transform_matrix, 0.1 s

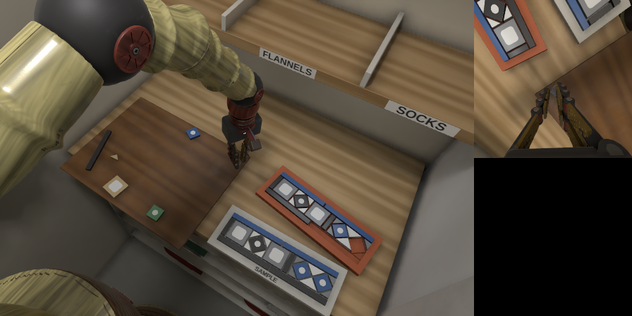R 660 -46 65, 0 0 -100, -83 56 0, 15. Base. Camera 193 -290 845, 49 27 -83, 52 -85 3
matrix: -0.555 -0.832 0.001 0.660 -0.832 0.555 0.005 -0.046 -0.004 0.002 -1.000 0.065; gripper: 0.015
base: 0.000 0.000 0.000

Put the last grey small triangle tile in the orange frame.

matrix: -0.785 -0.619 0.001 0.649 -0.619 0.785 0.004 -0.111 -0.003 0.003 -1.000 0.064; gripper: 0.012
